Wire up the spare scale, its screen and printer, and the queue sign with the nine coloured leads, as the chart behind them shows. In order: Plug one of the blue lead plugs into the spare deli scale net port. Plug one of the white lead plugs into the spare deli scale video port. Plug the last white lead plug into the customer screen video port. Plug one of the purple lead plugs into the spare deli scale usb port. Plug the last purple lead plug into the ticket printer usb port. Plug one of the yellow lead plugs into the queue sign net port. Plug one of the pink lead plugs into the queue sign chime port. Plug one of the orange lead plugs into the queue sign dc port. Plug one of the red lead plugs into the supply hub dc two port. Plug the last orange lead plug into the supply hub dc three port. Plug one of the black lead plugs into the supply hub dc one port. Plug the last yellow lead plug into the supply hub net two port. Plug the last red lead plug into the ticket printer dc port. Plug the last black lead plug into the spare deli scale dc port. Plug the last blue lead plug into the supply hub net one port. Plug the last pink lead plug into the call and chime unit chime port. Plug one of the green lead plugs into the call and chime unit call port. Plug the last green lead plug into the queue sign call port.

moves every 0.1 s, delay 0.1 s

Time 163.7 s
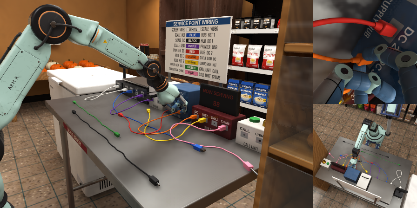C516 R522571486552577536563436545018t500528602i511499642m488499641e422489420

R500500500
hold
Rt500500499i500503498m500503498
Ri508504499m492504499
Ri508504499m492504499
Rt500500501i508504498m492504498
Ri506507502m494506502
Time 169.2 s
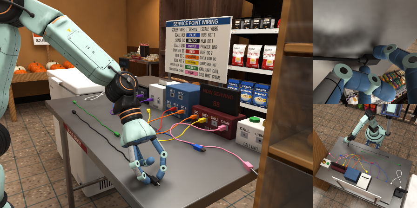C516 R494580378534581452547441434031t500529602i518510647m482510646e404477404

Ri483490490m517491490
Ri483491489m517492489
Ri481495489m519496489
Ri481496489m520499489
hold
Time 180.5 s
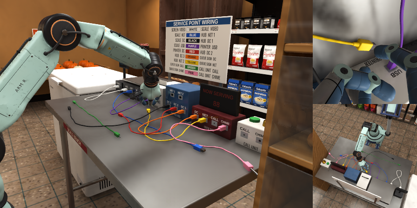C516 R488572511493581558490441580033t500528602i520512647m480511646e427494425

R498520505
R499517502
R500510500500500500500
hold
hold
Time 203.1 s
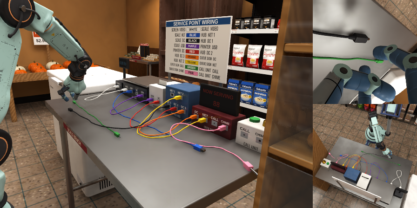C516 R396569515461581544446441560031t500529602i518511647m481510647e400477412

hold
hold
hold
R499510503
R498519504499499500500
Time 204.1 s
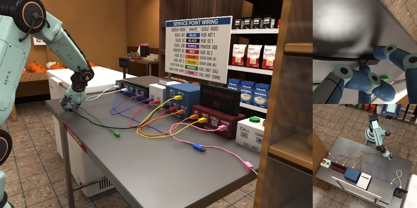C516 R395580516458581541443441557031t500528602i518511647m481510647e402481421

hold
Ri488493497m513493497
Ri483490490m518490490
Ri483490490m517490490
Ri483491489m517491489
Ri481495489m519495489
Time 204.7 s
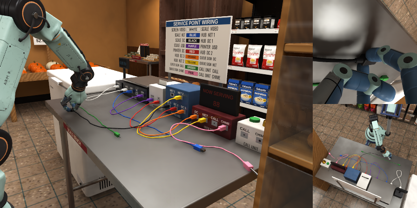C516 R395580516458581541443441557019t500528602i512503643m488503644e402481421

Ri481497489m519496489
Rm519497489
hold
Rt500500499
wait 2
R503489499500502500500
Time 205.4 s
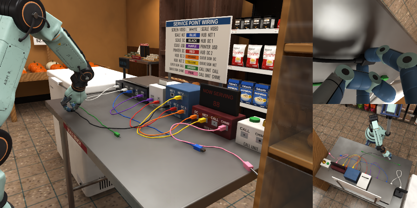C516 R395580516458581541443441557019t500528601i511502643m488503643e402481421

R508477500500505500500
R513473504500511500500
R516477508500516500500
R519481511500518500500
R521484512500519500500
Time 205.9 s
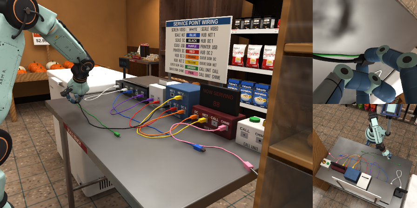C516 R401569518467581548455441567019t500528601i511502643m488502643e401478415

R522488513501519500500
R523491514501518500500
R524492514500518500500
R525493514500519499500
R524494514500519499500
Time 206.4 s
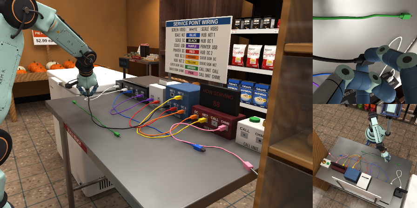C516 R414563526485581557481441579019t500528601i511502642m488502643e400478414

R524495515500519500500
R524497515500519500500
R525499515501519500500
R524500514501518500500
R525502515500519499500
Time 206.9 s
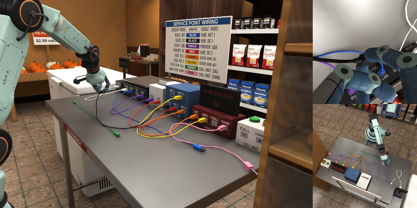C516 R429562534506581559510441580019t500528601i511502642m488502643e402480419

R524503515500519499500
R524505514500519500500
R525506515500519500500
R525506515500519500500
R524506516500519500500
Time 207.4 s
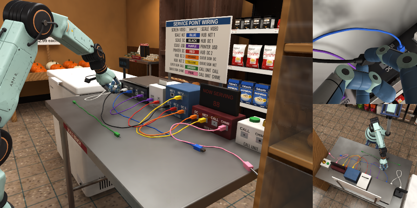C516 R443564543526581552537441572019t500528601i511502642m488502643e404485430

R524507516500519499500
R523508516500519499500
R523508517500519500500
R522507516500518500500
R520506515500516499500
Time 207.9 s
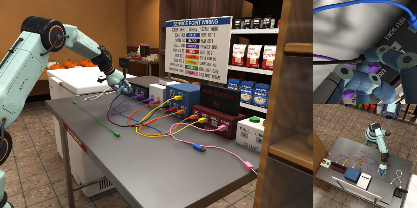C516 R457567551543581539560442554019t500528601i511502642m488502643e407495444

R512504509500510499500
R504502503
hold
hold
R498502509501501498500
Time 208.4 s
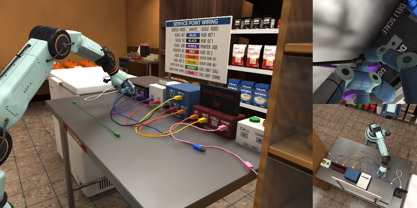C516 R461569554548581534566441547019t500528601i511502642m488502643e408501451

R497505518502503497500
R497506519502503498500
R498504516501502498500
R501502510
R503501506
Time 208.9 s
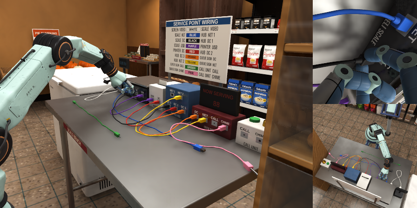C516 R460571562552578533566438543019t500528601i511502642m488502643e407507458

R505500504501500500500
R505500503
R505500503
R506500504
R506500504
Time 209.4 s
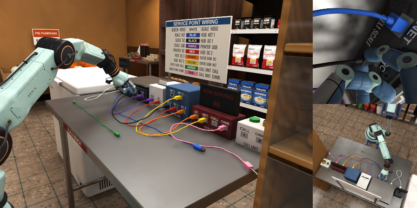C516 R463571564552578534566438542019t500528601i511501642m488502643e408510460

R506500504
R504501503
hold
hold
hold
R505501503500499500500
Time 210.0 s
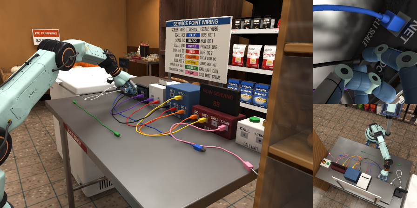C516 R464571565552578534566438542018t500528602i511499641m488499642e408512461

R508501505500498500500
R509501506500497500500
R510501506500497500500
hold
R507503504501499499500
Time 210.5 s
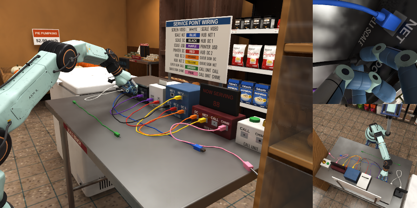C516 R466570566551579535564438545020t500528601i511494639m488494639e410514462

hold
R506503503
R505503503500500500500
R504504502
R504505501
R506505502
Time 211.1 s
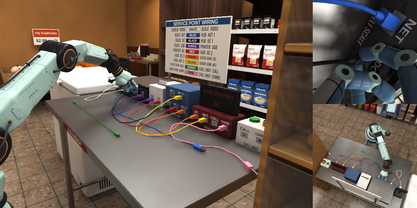C516 R466570567551578536564438545021t500528602i511494639m488493639e410514462

R507503504
R506502503
hold
hold
R502503501
R500503499
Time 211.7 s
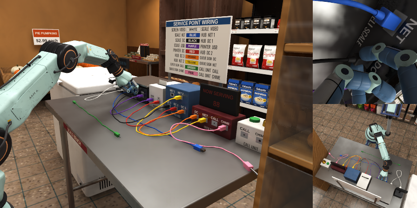C516 R467571567551578536564438545020t500528601i511494639m488494640e410514462

R498502498
R497502497
hold
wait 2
Rt500500499i508505499m492505499
R500501500
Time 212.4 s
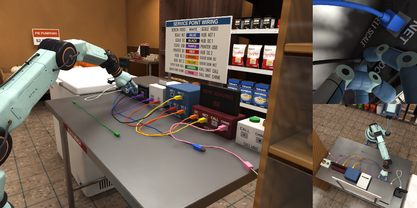C516 R465571566551578536564437545018t500528601i512500642m489500642e409512460

Ri508504498m492504498
Rt500500501i510506500m489507501
Rt500500502i505506504m494507504
Ri499505504m500505504
Ri495502504m504502504
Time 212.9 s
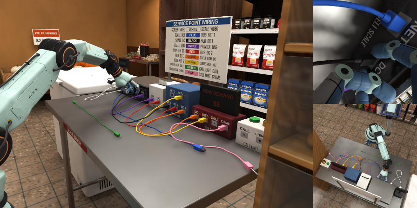C516 R465571566551578536564437545036t500528602i523508641m477508642e409512460

Ri497502503m503501503
hold
Rm502502502
Ri500501502m502504502
Ri500502502m502505502
R499499499m501506501
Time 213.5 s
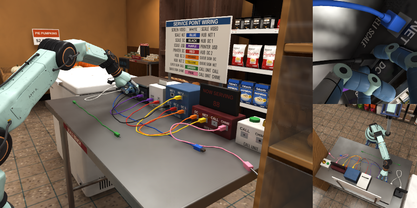C516 R465571566551578536564437545033t500528602i520511646m480510647e409512460

R491493492i500503501m501507500
R482486482499501501500i500501500m500506499
R477483469499505501500i500499499m499499499
R477485461499507502500m498496499
R478486457498508502500m499496500
